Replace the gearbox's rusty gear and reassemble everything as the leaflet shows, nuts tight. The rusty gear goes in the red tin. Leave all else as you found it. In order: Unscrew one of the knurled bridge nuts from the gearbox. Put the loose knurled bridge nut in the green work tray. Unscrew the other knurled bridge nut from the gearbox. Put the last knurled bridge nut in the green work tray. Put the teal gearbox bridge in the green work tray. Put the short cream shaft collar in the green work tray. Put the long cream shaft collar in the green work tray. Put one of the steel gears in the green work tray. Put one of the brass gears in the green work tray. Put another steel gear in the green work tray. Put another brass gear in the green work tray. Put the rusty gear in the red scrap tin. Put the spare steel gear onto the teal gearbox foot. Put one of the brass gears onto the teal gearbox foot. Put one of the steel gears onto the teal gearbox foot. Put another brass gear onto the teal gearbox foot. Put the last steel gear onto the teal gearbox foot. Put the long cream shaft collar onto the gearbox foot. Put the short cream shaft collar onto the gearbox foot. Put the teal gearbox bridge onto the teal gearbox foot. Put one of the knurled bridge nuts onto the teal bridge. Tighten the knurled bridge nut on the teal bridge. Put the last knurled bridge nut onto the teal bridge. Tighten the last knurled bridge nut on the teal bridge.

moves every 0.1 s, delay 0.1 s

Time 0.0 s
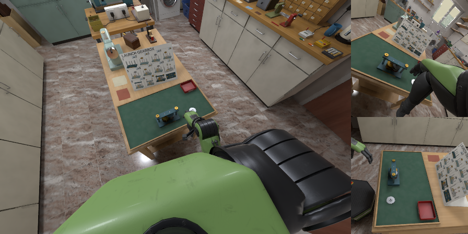C563 R519649313500600500470500595096t515488623i521606624m504606625r487607622e550629227

hold
Rm500498500
Ri498500500m500481499r500489501
Ri496500500m500456485r500458494
Ri495500500m502446462r502437467
Rm502461457r503451448
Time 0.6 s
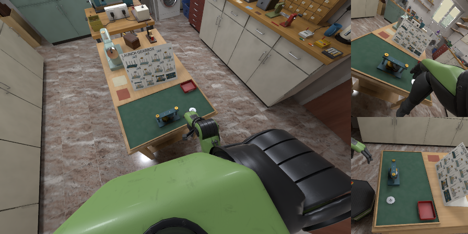C563 R519649313500600500470500595091t515488623i519605624m504582622r487588622e550629227

Ri498500500m502484471r502480459
Rr501497481
Rm500499494r500499493
Rt500501500i500499500m500500495r500501495
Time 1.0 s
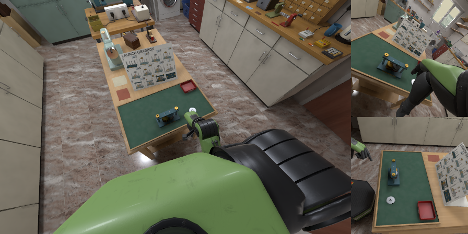C563 R519649313500600500470500595072t515488623i515605624m506544579r490540571e550629227

R502498508500502500500t500509501i500491501
R504494521500504500500t500514501i500488501
R509487537500508499500t500515501i500485501
R515480550500511498500t500513500i500486500
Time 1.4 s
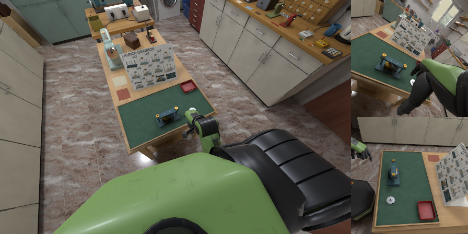C563 R520648317500600500473500596058t515497624i515596625m506544574r490540566e551630233

R520472556501514498500t500513500i500487500
R522467555502516498500t500513500i500488500
R525462551503517499500t500502500i500499500
R527458546504518499500t501515498i501484498m500500499r500500498
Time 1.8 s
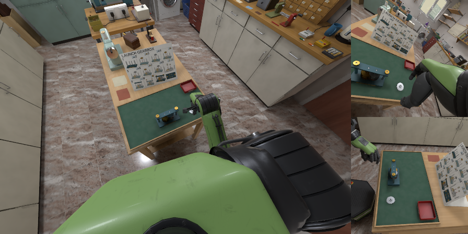C563 R526637339503600501492499600033t515514624i515579625m506544574r490541566e557631261

R529455542505519500500t500501500i500496500m501500500r500499500
R530453538505519500500t500503500m500500501
R527457531505517501500t501512498i501489498m500500499r500500499
R521466522504513501500t503531491i504469490m500500497r500500497
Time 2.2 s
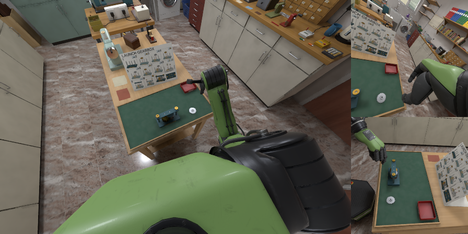C563 R538619357504600506519493598024t515519624i516572625m507543574r490540566e562623287

R514479511502508500500t499498501i499504501m500500501r500500501
R506490504501504500500m500500502r500500502
Rt498483504i497519504
hold
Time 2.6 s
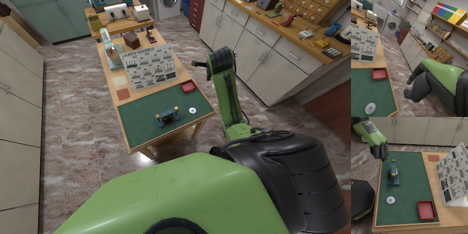C563 R544609364504600509533490594013t515527624i516567625m506543574r490540566e565617296

hold
hold
hold
R500502499
R500506500e500506499
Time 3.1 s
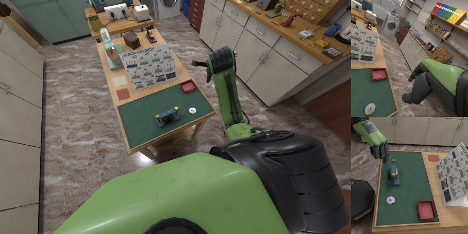C563 R544609364504599509533490594023t515521625i515573625m506544574r490540566e565617296

R500511500e500512500
R500516500e499517501
R499521500e500521499
R499526500e501523497
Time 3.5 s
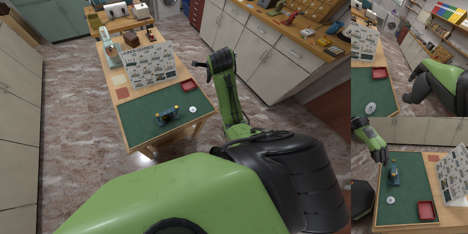C563 R544609364504599509533490594023t515521625i515573625m506544574r490540566e565616296

R500527500e501524496
R500523500e501522499
R500521500e500521500
R499521500e500521500
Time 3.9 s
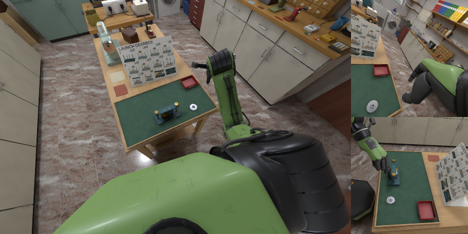C563 R544611364504599509533490594023t515521625i515573625m506544574r490540566e566617295

R499522500e500522499
R499520500e500521500
R500521500e500521500
R500521500e500522500
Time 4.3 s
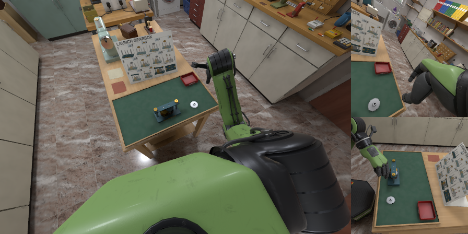C563 R544611364504599509533490594023t515521625i515573625m506544574r490540566e566616295

R500522500e500522500
R499521500e500522500
R499521500e500521500
R499520499e500521500
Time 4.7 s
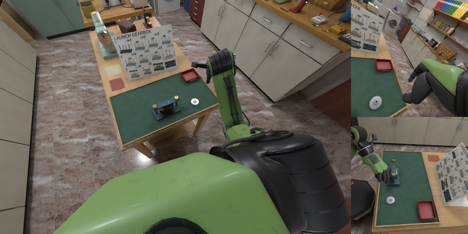C563 R544611364504599509533490594023t515521625i515573625m506544574r490540566e566616295

R500520500e500521500
R500521500e500521500
R500522500e500521500
R500521500e500521500
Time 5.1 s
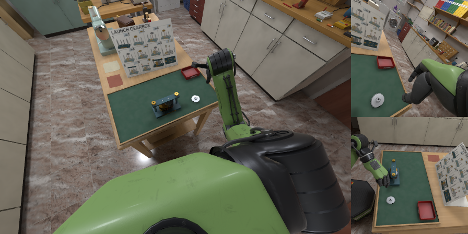C563 R544611364504599509533490594023t515521625i515573625m506544574r490540566e566616295

R500517500e499520503
R499512500e499516505
R499506500e499509503
hold
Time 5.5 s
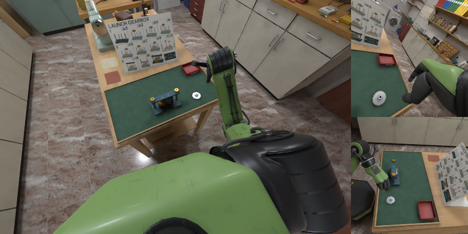C563 R544609364504600509533490594023t515521625i515573625m506544574r490540566e565616296

hold
hold
hold
hold
B500500502
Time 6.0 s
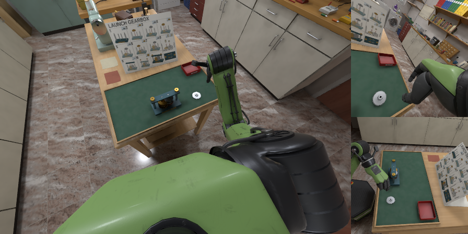C563 R544609364504599509533490594023t515521625i515573625m506544574r490540566e565617296

B500500508
B500500518
B500500527
B500500535
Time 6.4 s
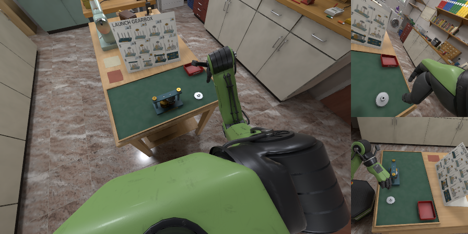C563 R544609364504599509533490594023t515521625i515573625m506544574r490540566e566617295

R499500500 B500500543
B500500551
R499500500500499500500 B500500557
B500500563
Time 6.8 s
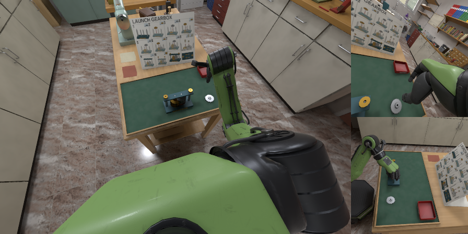C563 R543609364504599509533490594023t515521625i515573625m506544574r490540566e566617295

R499500500 B500500569
B500500574
B500500578
B500500581
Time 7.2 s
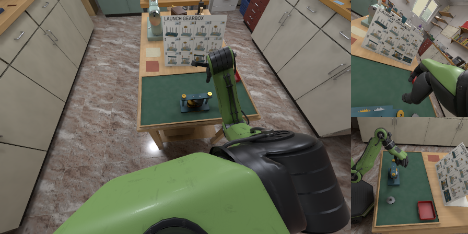C563 R543609364504599509532490594023t515521625i515573625m506544574r490540566e567617294

B500500583
B500500585
B500500586
B500500585
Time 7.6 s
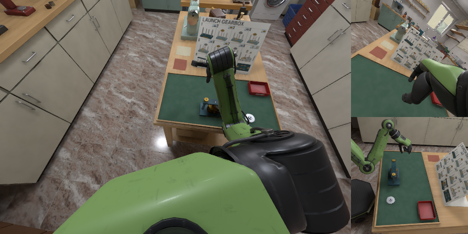C563 R543609364504599509532490594023t515521625i515573625m506544574r490540566e567617294

B500500583
B500500581
B500500578
B500500573
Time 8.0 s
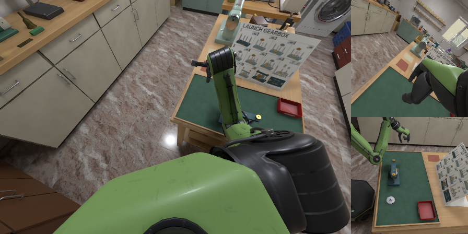C563 R543609364504599509532490594023t515521625i515573625m506544574r490540566e567617294

B500500568
B500500563
B500500556
B500500549
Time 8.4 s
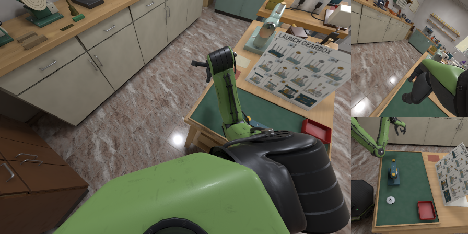C563 R543609364504599509532490594023t515521625i515573625m506544574r490540566e566617295

B500500542
B500500534
B500500525
R501500500 B500500516
